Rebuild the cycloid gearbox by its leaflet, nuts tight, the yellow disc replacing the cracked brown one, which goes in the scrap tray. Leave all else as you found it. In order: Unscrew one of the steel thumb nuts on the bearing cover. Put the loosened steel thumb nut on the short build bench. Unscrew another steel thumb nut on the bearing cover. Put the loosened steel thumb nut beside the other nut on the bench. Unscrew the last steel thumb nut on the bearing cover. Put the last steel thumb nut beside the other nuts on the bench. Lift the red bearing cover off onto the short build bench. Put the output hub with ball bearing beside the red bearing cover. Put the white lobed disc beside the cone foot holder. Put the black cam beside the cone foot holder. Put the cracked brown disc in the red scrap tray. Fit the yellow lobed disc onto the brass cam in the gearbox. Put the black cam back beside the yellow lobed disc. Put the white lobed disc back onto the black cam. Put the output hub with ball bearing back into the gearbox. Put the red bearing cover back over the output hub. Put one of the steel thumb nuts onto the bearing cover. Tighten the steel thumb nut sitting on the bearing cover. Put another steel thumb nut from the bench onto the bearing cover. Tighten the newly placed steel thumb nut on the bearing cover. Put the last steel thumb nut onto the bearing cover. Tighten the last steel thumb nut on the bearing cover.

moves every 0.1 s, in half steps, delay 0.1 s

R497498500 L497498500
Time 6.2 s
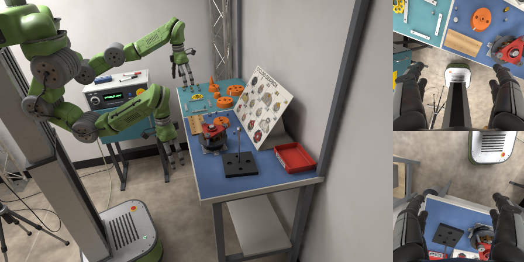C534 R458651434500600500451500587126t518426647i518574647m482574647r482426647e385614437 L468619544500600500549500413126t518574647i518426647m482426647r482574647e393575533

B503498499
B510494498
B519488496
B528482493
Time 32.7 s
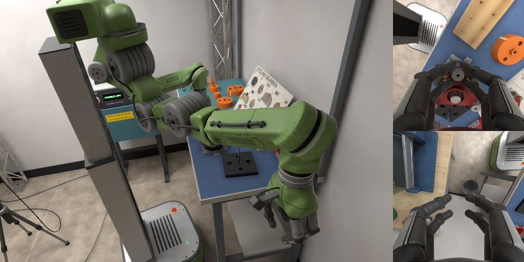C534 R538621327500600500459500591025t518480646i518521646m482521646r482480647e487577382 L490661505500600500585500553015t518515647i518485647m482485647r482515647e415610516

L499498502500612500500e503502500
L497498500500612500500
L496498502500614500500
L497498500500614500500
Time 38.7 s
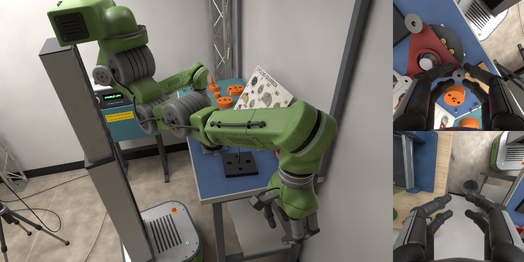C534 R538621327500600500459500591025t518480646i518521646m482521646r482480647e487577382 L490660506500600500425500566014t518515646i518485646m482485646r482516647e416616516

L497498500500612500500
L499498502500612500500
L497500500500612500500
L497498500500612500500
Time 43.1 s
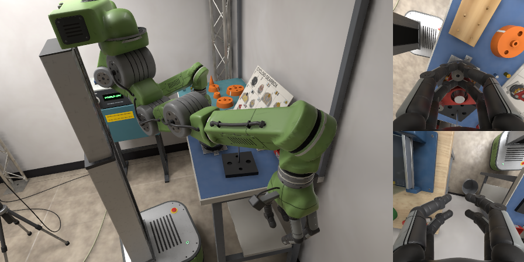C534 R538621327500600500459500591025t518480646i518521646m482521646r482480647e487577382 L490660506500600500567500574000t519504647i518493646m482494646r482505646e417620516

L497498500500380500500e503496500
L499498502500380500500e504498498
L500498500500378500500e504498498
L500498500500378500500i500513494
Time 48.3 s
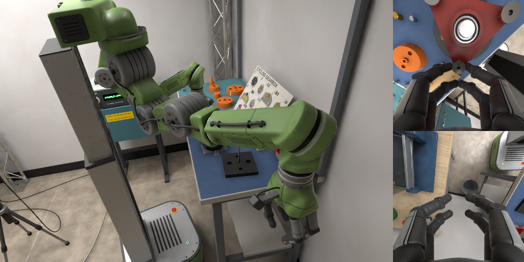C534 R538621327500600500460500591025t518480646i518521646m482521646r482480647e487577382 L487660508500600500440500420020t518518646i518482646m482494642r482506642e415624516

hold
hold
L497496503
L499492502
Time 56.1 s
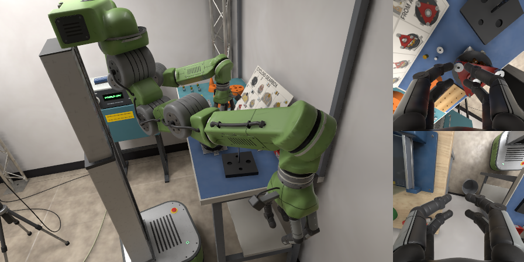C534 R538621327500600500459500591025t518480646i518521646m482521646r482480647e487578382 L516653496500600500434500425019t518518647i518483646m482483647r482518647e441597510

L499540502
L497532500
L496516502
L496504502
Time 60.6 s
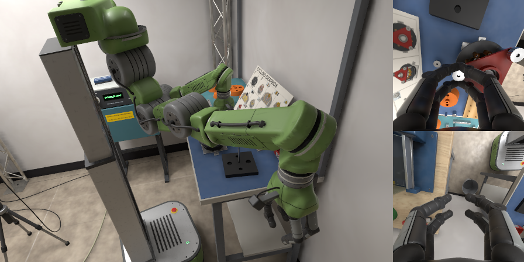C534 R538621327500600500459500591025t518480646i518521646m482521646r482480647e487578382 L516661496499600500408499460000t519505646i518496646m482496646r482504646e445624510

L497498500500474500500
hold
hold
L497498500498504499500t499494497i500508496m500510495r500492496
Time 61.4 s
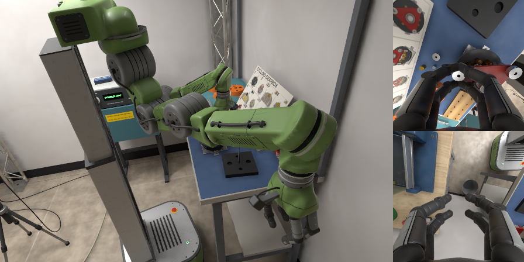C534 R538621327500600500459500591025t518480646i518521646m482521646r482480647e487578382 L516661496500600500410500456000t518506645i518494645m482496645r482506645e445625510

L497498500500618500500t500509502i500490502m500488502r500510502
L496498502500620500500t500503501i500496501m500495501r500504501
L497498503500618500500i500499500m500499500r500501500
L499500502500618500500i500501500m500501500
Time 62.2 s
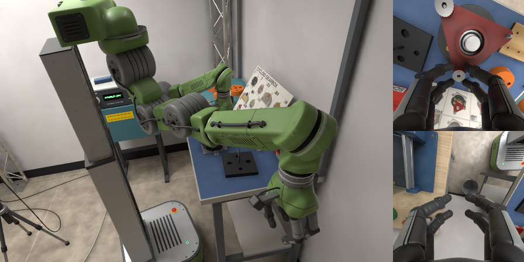C534 R538621327500600500459500591025t518480646i518521646m482521646r482480647e487578382 L516661496500600500463500593015t519516647i518485647m482484647r482515647e443620510

L497500500500618500500
L499498502500618500500
L499498502500618500500
L497498500501618498500
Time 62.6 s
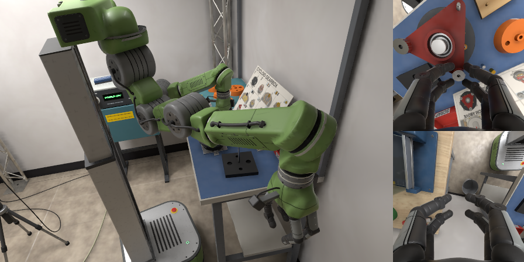C534 R538621327500600500459500591025t518480646i518521646m482521646r482480647e487578382 L516661496500600500556500583015t519516647i518485647m482485647r482515647e443616510

L497500500501620498500
L496498502500620500500
L496498502500620500500
L497498500498618499500
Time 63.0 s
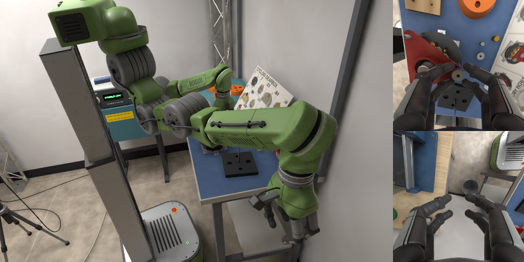C534 R538621327500600500459500591025t518480646i518521646m482521646r482480647e487578382 L516661496500600500598500520015t519516647i518485647m482485647r482515647e442613510

L497498500498618499500
L497500503500618500500
L499498502500620500500
L497498500500620500500
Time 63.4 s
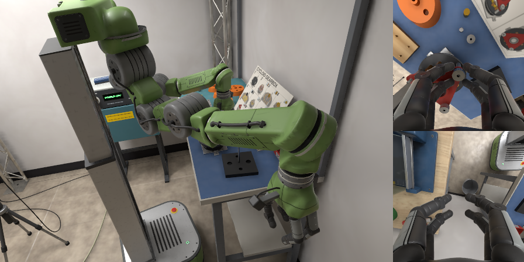C534 R538621327500600500459500591025t518480646i518521646m482521646r482480647e487578382 L516661496500600500571500430015t519516647i518485647m482485647r482515647e441609510

L497498500500618500500
L496500502500618500500
L496498502498620499500
L497498500498620499500
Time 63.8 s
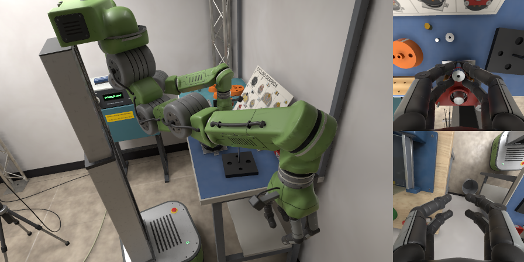C534 R538621327500600500459500591025t518480646i518521646m482521646r482480647e487578382 L516661496499600500491500400015t519516647i518485647m482485647r482515647e441605511

L499498502500610500500
L497500500500570500500
L497498500500526500500
hold
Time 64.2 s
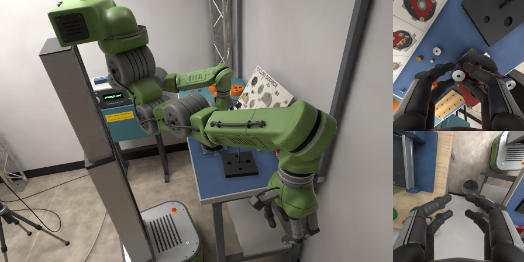C534 R538621327500600500459500591025t518480646i518521646m482521646r482480647e487578382 L516661496500600500435500424015t519516647i518485647m482485647r482515647e441603511

hold
L497500503498496499500t500496500i500504500m500504500r500497500
Lt500494500i500506500m500506500r500495500
L496500502500494500500t500493500i500506500m500506500r500495500
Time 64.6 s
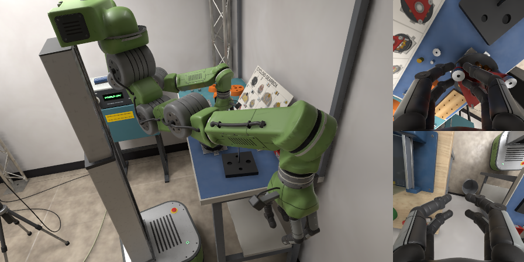C534 R538621327500600500459500591025t518480646i518521646m482521646r482480647e487578382 L516661496500600500434500425011t519514647i518486647m482486647r482514647e440603511

L497498500500494500500t500493500i500506500m500506500r500495500
L497498500501494498500t500494500i500506500m500506500r500494500
L499498502501494498500t500498499m500505499
L499498502500494500500t500497498i500503498r500498499
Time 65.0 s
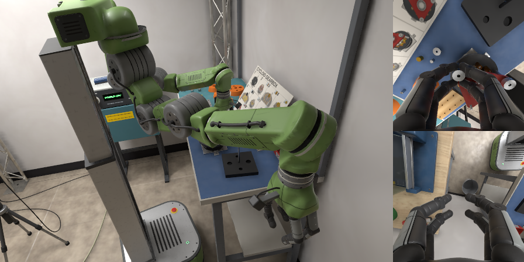C534 R538621327500600500459500591025t518480646i518521646m482521646r482480647e487578382 L516661496500600500437500422000t519507648i518493648m482492648r482508647e440603511

L497498500500488500500t500492497i500509496m500509496r500493497
L497498500500450500500t500490496i500511495m500512495r500490495
L497498500500408500500
L497498500500386500500t500491496i500512495m500511495r500490495
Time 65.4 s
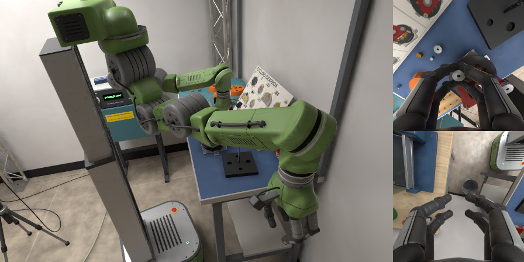C534 R538621327500600500459500591025t518480646i518521646m482521646r482480647e487578382 L516661496500600500460500409000t519505647i518494647m482495647r482507646e441605510

L497498500500382500500i500513494m500512494r500489495
L499498502500382500500t500490495i500514493m500513493r500488494
L499498502500382500500t500489495i500515493m500514493r500487494
L499498502501382498500
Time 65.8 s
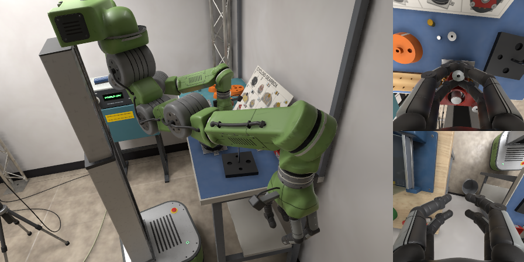C534 R538621327500600500459500591025t518480646i518521646m482521646r482480647e487578382 L516661496499600500533500406000t519505647i518494647m482495646r482506646e441608510

L499498502501382498500
L499498502500380500500
L499498502500382500500
L499498502500382500500
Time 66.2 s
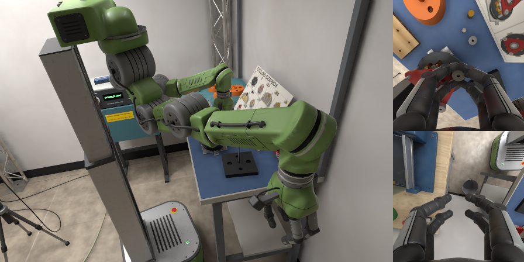C534 R538621327500600500459500591025t518480646i518521646m482521646r482480647e487578382 L516661496500600500597500475000t519505647i518494647m482495646r482506646e442613510

L499498502500382500500
L499498502500382500500
L497498500500382500500
L497498500500382500500
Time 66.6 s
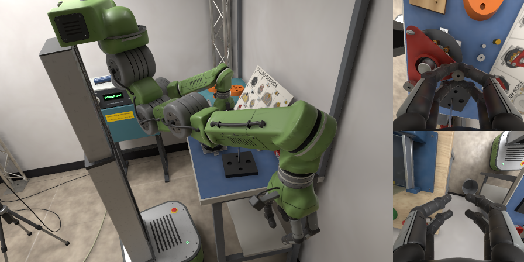C534 R538621327500600500459500591025t518480646i518521646m482521646r482480647e487578382 L516661496500600500582500557000t519505647i518494647m482495646r482506646e443617510

L499498502500382500500
L499498502500382500500
L497498500500382500500
L497498500500382500500
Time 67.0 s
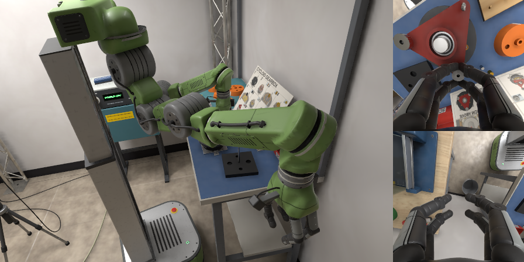C534 R538621327500600500459500591025t518480646i518521646m482521646r482480647e487578382 L516661496500600500509500600000t519505647i518494647m482495646r482506646e443620510

L499498502500382500500
L499498502500382500500
L499498502500382500500e505504497
L497498500500382500500
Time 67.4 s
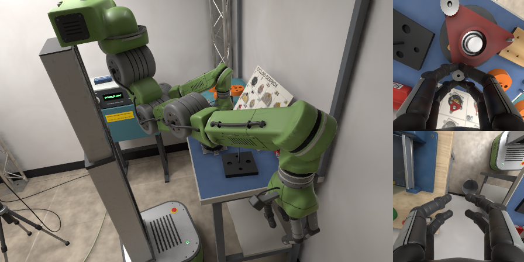C534 R538621327500600500459500591025t518480646i518521646m482521646r482480647e487578382 L516661496500600500430500571000t519505647i518494647m482495646r482506646e444623510

L497498500500382500500
L499498502500382500500
L499498502500382500500
L496498502500382500500
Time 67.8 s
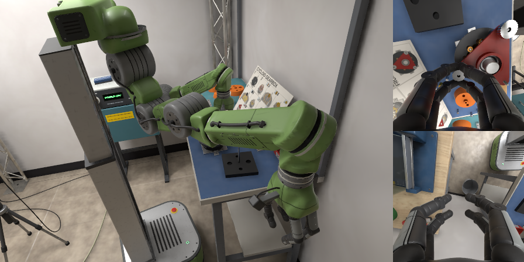C534 R538621327500600500459500591025t518480646i518521646m482521646r482480647e487578382 L516661496500600500400500503000t519505647i518494647m482495646r482506646e445624510

L496498502501390498500
L499498502501432498500
L497498500500474500500
Lt499491496i500512494m500511495r500489495
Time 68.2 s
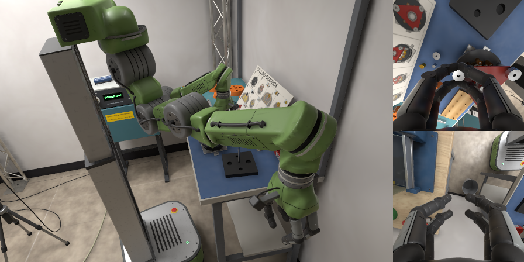C534 R538621327500600500459500591025t518480646i518521646m482521646r482480647e487578382 L516661496500600501423500436000t519505647i518494647m482495646r482506646e446626510

Lt499492496i500511495m500510495r500491496
Li500510495m500509495r500492496
L497498500498504499500t500496497i500506496m500505497r500496497
L497498500498512499500t500504499i500497499m500497499r500503499
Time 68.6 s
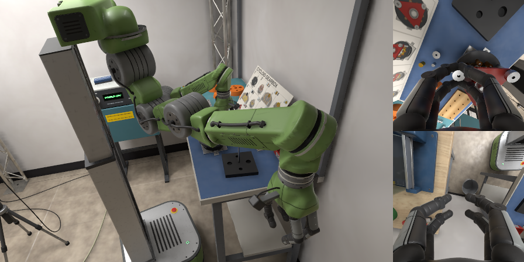C534 R538621327500600500459500591025t518480646i518521646m482521646r482480647e487578382 L516661496500600500424500435000t519505647i518494647m482495646r482506646e445626510

L499498502500552500500t500509500i500492500m500491501r500508501
L499498502500594500500t500509500i500492500r500508501
L497498500500614500500m500492501r500506501
L496498502500618500500m500496500
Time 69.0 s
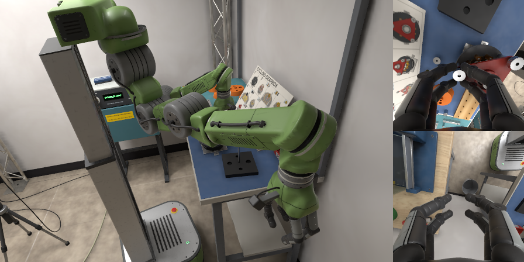C534 R538621327500600500459500591025t518480646i518521646m482521646r482480647e487578382 L516661496500600500403500476011t519514646i518487646m482487647r482513646e445625510

L496498502500618500500
L496498502500620500500
L497498500500620500500m500501500
L497500500498620499500m500501500
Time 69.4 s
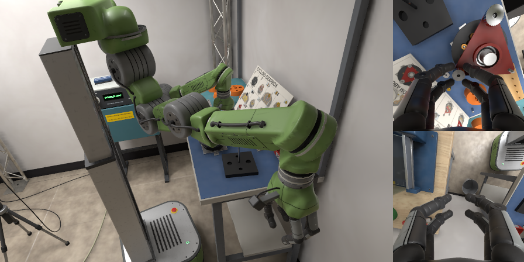C534 R538621327500600500459500591025t518480646i518521646m482521646r482480647e487578382 L516661496500600500420500559014t519515646i518485646m482484647r482515647e444622510

L497498500498618499500
L496498502500618500500
L499498502500618500500
L499500502500620500500
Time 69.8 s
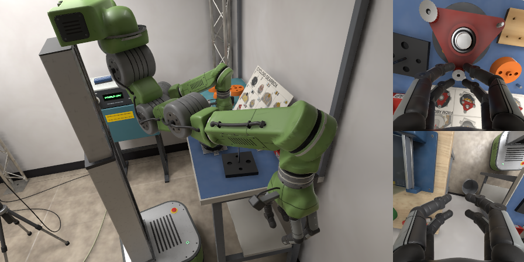C534 R538621327500600500459500591025t518480646i518521646m482521646r482480647e487578382 L516661496500600500494500600014t519515646i518485646m482485647r482515647e443619510

L497498500500618500500
L497498500500618500500
L497498500500620497500
L496500502498620499500
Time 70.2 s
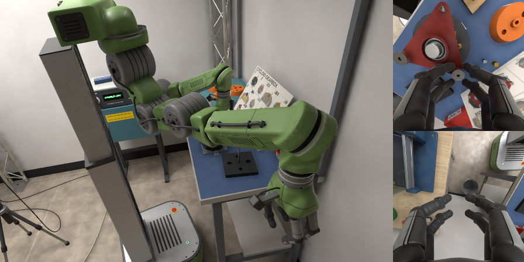C534 R538621327500600500459500591025t518480646i518521646m482521646r482480647e487578382 L516661496499600500565500576014t519515646i518485646m482485647r482515647e443617510

L496498502500618500500
L497498500500618500500
L497498500501620498500
L497500500500620500500
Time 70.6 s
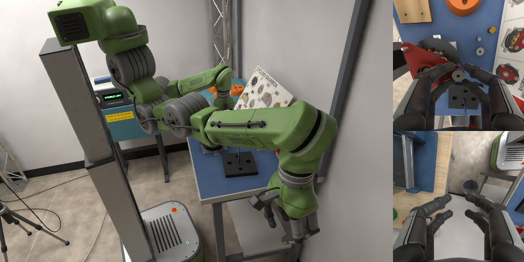C534 R538621327500600500459500591025t518480646i518521646m482521646r482480647e487578382 L516661496499600500600501499014t519515646i518485646m482485647r482515647e442613510

L499498502500618500500
L499498502498618499500
L496498502498620499500
L496498502500620500500
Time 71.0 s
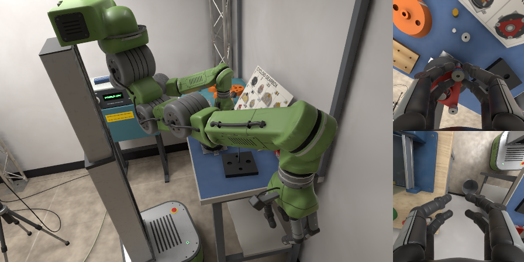C534 R538621327500600500459500591025t518480646i518521646m482521646r482480647e487578382 L516661496500600500554500416014t519515646i518485646m482485647r482515647e441609510

L496498502500618500500
L497500500500618500500
L499498502498618499500
L497498500498612499500
